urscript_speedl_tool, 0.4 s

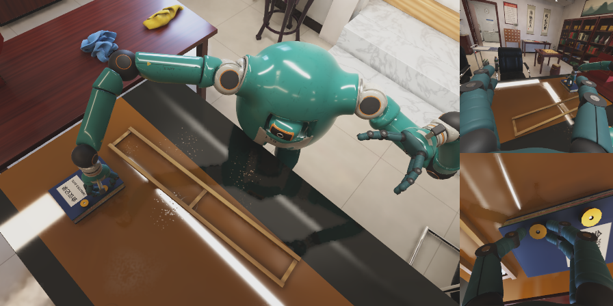R -358 1085 468, 0 100 1, -85 0 -53, 31, tips 0 -25 145, 12 24 147, -12 23 147. L 421 623 363, -89 7 -45, -46 -6 89, 126, tips 0 75 145, 12 -74 147, -12 -74 147. Base. Camera 1904, 8 86 51, 100 -9 0

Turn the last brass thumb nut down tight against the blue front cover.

speedl(in_tool([0.000, 0.000, 0.000, 0.00, 0.00, 0.00]), a=5) # right
rq_move(219) # right
set_thumb([0.000, 0.017, -0.002]) # right
set_index([0.000, -0.010, 0.000]) # right
set_middle([0.000, -0.012, 0.000]) # right
speedl(in_tool([0.000, 0.000, 0.000, 0.00, 0.00, 0.00]), a=5) # left
rq_move(0) # left
set_thumb([0.000, 0.000, 0.000]) # left
set_index([0.000, 0.000, 0.000]) # left
set_middle([0.000, 0.000, 0.000]) # left
set_base([0.000, 0.000, 0.000])
